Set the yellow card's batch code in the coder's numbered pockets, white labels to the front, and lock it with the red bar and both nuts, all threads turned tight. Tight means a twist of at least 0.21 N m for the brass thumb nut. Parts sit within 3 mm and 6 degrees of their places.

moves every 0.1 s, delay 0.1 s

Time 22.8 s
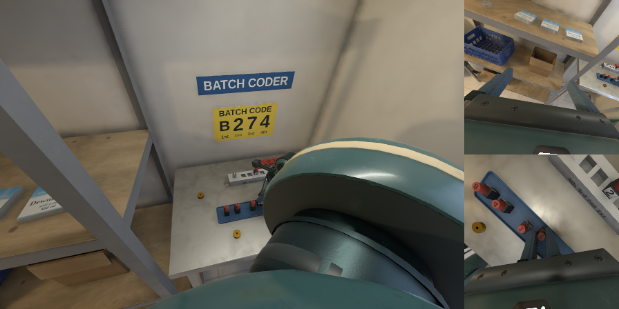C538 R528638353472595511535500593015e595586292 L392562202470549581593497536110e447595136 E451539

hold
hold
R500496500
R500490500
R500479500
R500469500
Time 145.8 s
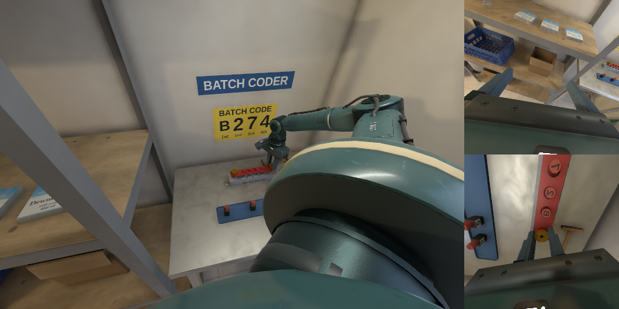C538 R546632393500600500451500587025e582542337 L392562202470549581593497536110e447595136 E451539

R500500500500554499500
R500500499500554500500
R500500499500555500500
R500500499500555500500
R500500499500555500500
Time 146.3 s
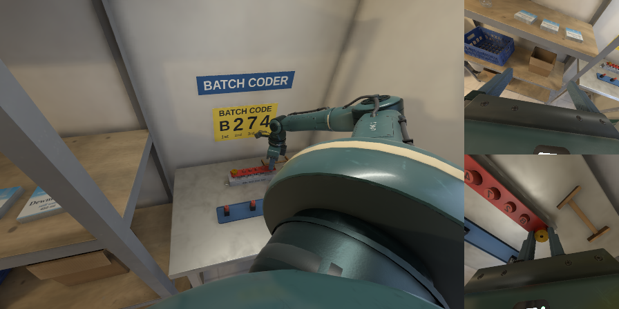C538 R546632393501600500554499584025e582542337 L392562202470549581593497536110e447595136 E451539

R500500499500554499500
R500500499500554499500
R500500499500555500500
R500500499500555500500
R500500499500554499500
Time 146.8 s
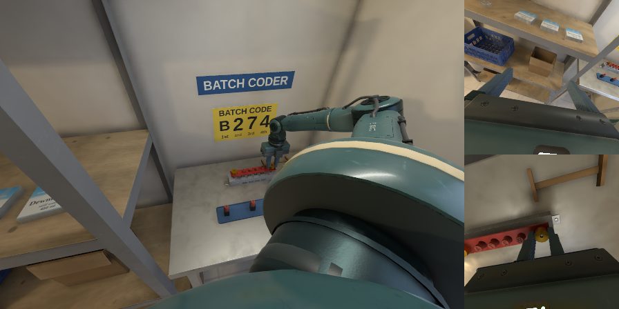C538 R546632393501600500600499502025e582543337 L392562202470549581593497536110e447595136 E451539

R500500499500554499500
R500500499500555499500
R500500499500555499500
R500500499500554500500
R500500499500554500500
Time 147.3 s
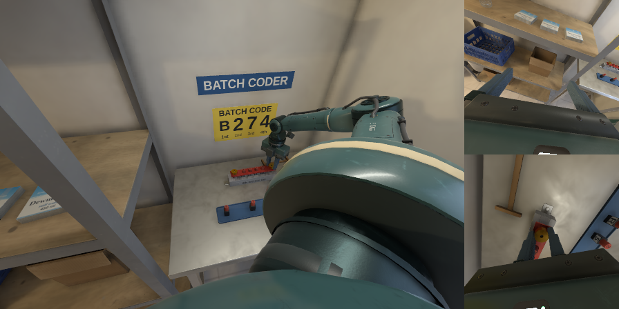C538 R546632393501600500558499418025e582543337 L392562202470549581593497536110e447595136 E451539

R499500499500555500500
R499500499500555500500
R499500499500555500500
R499500499500554499500
R499500499500543499500
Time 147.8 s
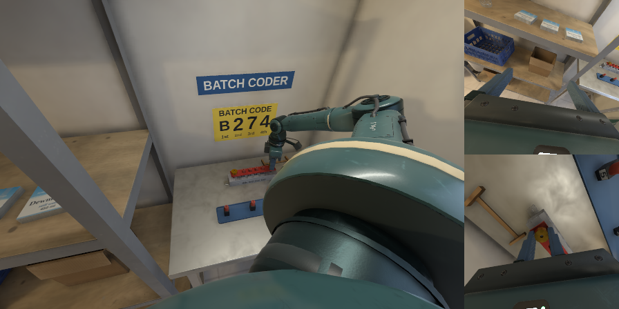C538 R546632393501600500464500407025e582543337 L392562202470549581593497536110e447595136 E451539

R499500499500522500500
hold
hold
R499500500500500500510
R499500500500500500509
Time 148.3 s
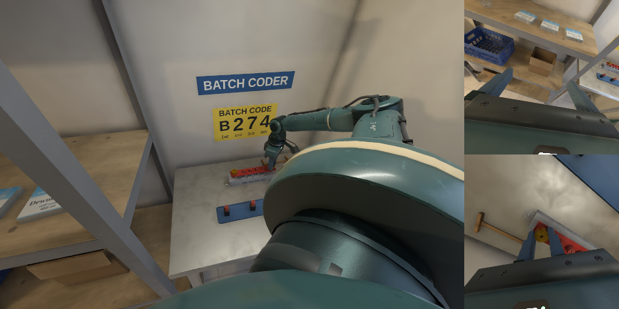C538 R546632393501600500446500416026e582543337 L392562202470549581593497536110e447595136 E451539

hold
hold
R500500500500496500500
R500499500500478500500
R500499500499458500500
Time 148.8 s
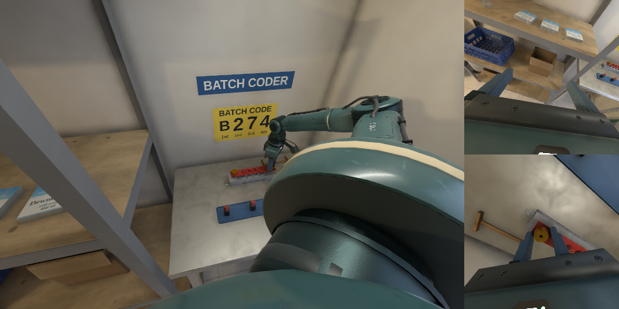C538 R546632393501600500457500410034e582543337 L392562202470549581593497536110e447595136 E451539

R501500500499448501500
R500501500500446501500
R501500500500445500500
R500500500500445500500
R500500500500446501500
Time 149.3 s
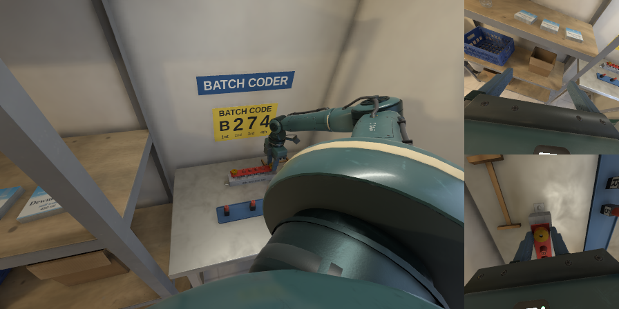C538 R546632393501600499550499413034e582543337 L392562202470549581593497536110e447595136 E451539

R500500500500446501500
R500500500500445500500
R500500500500445500500
R500500500500446500500
R500500500500446500500
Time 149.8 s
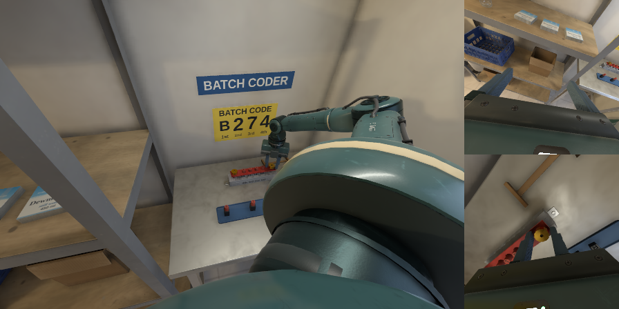C538 R546632393501600500600499493034e582543337 L392562202470549581593497536110e447595136 E451539

R500500500500445500500
R500500500499445500500
R500500500499446500500
R500500500500446500500
R500500500500446501500
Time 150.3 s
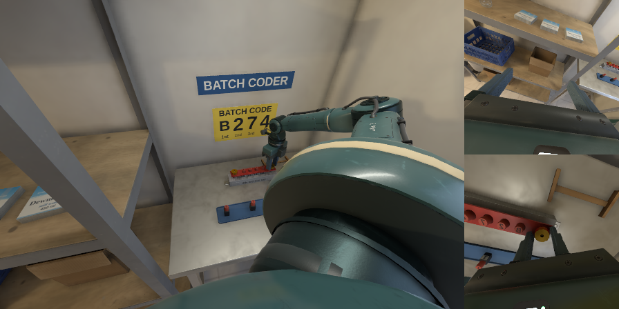C538 R546632393501600499569500573034e582543337 L392562202470549581593497536110e447595136 E451539

R500500500500445501500
R500500500500445500500
R500500500500449500500
R500500500500468500500
R500500500500487500500
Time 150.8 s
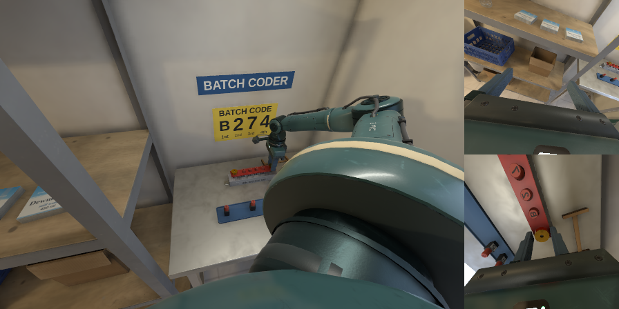C538 R546632393501600500482500598034e582543337 L392562202470549581593497536110e447595136 E451539

hold
hold
R500500500500501500492
hold
R500500500500500500492
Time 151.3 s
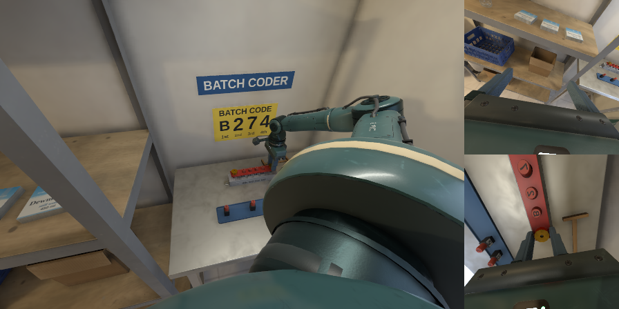C538 R546632393501600500478500598026e582543337 L392562202470549581593497536110e447595136 E451539

R500500500500500500492
hold
R500500499500500500492
R500500499500504500500
R500500499500521500500
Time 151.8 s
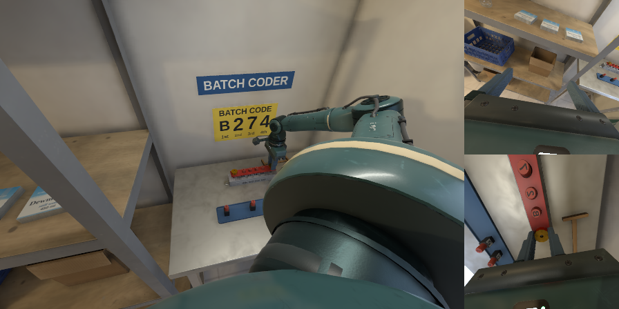C538 R546632393501600500480500598025e582542337 L392562202470549581593497536110e447595136 E451539

R500500500500540500500
R500500499500550500500
R500500499500552500500
R500500499500552500500
R500500499500552499500
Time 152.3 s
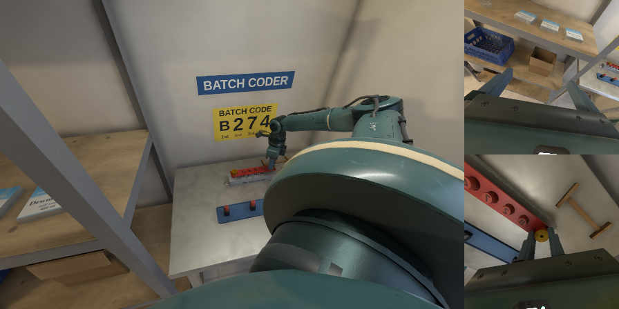C538 R546632393501600500559500581025e582543337 L392562202470549581593497536110e447595136 E451539

R500500499500552499500
R500500499500552499500
R500500499500552499500
R500500499500552499500
R500500499500552499500
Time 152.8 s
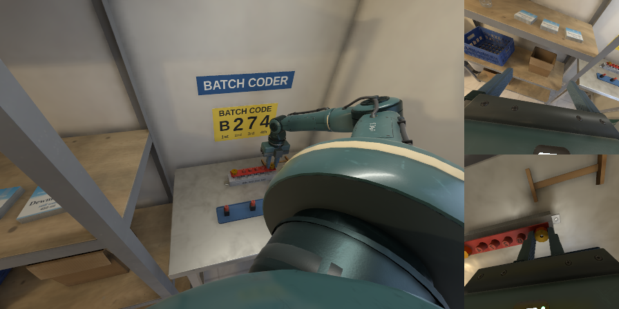C538 R546632393501600500600499501025e582543337 L392562202470549581593497536110e447595136 E451539

R500500499500552499500
R500500499500552499500
R500500499500552499500
R500500499500552499500
R500500499500552499500
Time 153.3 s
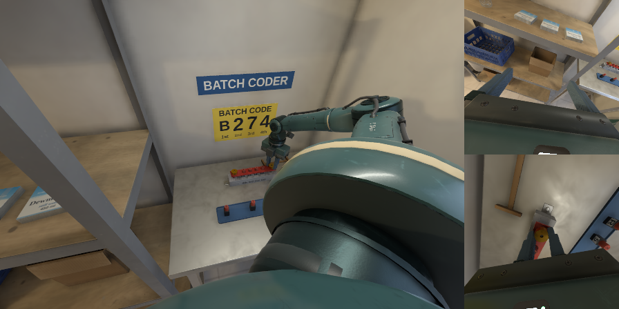C538 R546632393501600500567499426025e582543337 L392562202470549581593497536110e447595136 E451539

R499500499500552499500
R499500499500549500500
R499500499500532500500
R499500499500514500500
hold
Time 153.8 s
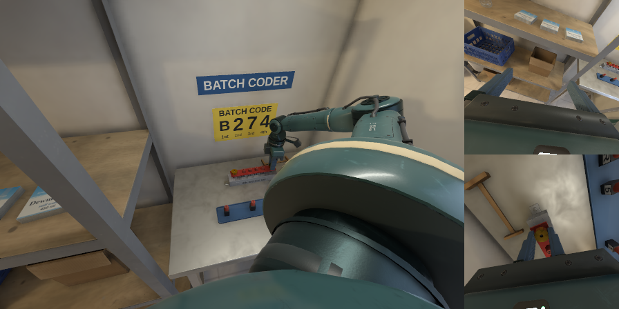C538 R546632393501600500500500400025e582543337 L392562202470549581593497536110e447595136 E451539

R500500499
R500500499499503500500
R500500499499510500500
R500500499500516500500
R500500499500513500500
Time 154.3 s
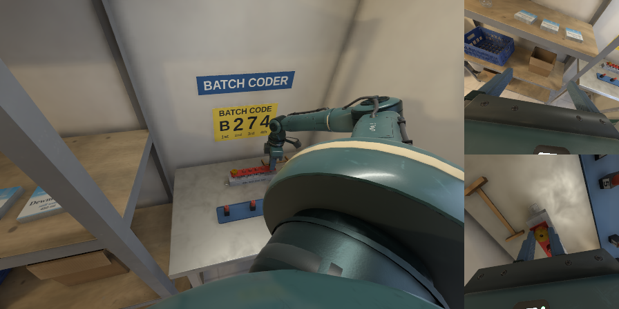C538 R546632393501600500489500401026e582543337 L392562202470549581593497536110e447595136 E451539

hold
hold
R501500499499502500540
R501500499499502500540
R500499500500501500540
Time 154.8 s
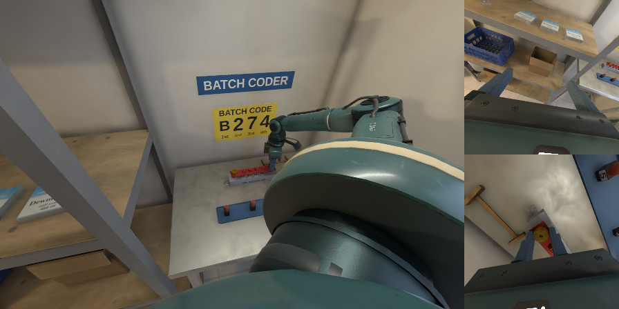C538 R546633393501600499483499401035e582543337 L392562202470549581593497536110e447595136 E451539

R500499501500500500540
R500500501500500500540
R500500500500500500532
hold
hold
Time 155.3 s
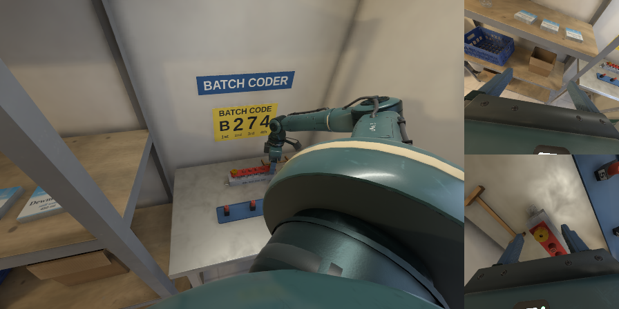C538 R546632393501600499483500401085e582543337 L392562202470549581593497536110e447595136 E451539

hold
hold
R500499500
R500492500
R499484499500499500500
R495476493499493499500
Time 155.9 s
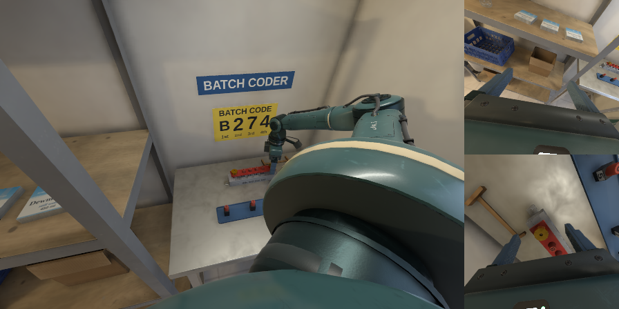C538 R546629393501600499484500401090e582540337 L392562202470549581593497536110e447595136 E451539

R489472486499484497500
R480476475498473494500
R473484467498465492500
R470489464498461491500
R470489465500460491500
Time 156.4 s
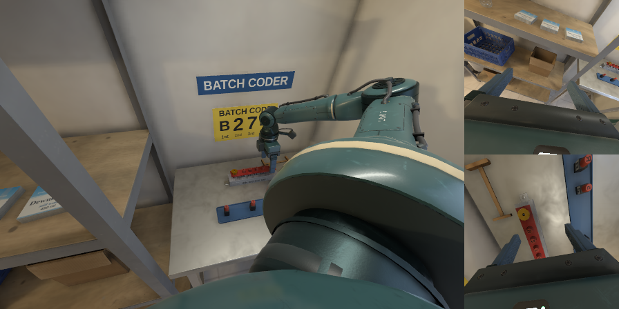C538 R535619380513599500532496405090e582534337 L392562202470549581593497536110e447595136 E451539

R470489465501460491500
R470489466502461491500
R472491470503464492500
R475492475504469494500
R482494482503478496500
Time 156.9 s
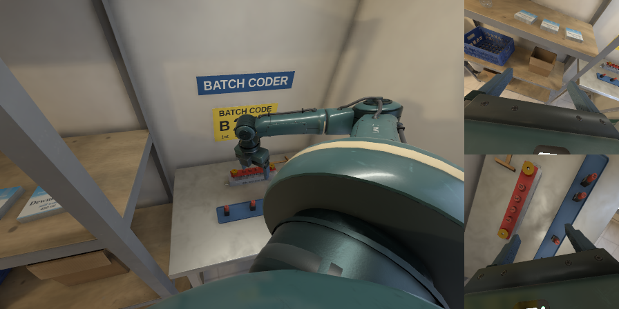C538 R522614364522596515581490442090e581544338 L392562202470549581593497536110e447595136 E451539

R489496488502486497500
R495499494
R498500498500498500500
hold
hold
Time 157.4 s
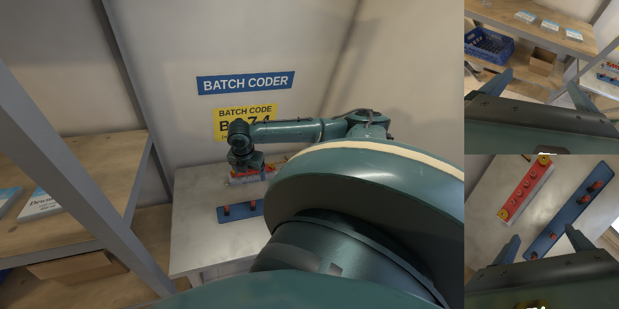C538 R517612360522595522590489457090e579551338 L392562202470549581593497536110e447595136 E451539

hold
hold
hold
hold
hold
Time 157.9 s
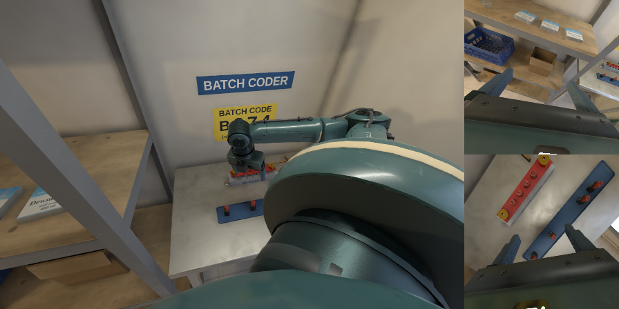C538 R517612360522595522590489457090e579551338 L392562202470549581593497536110e447595136 E451539

hold
hold
hold
hold
hold
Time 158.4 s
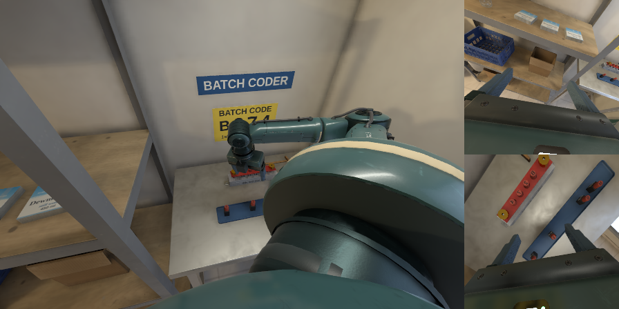C538 R517612360522595522590489457090e579551338 L392562202470549581593497536110e447595136 E451539

done
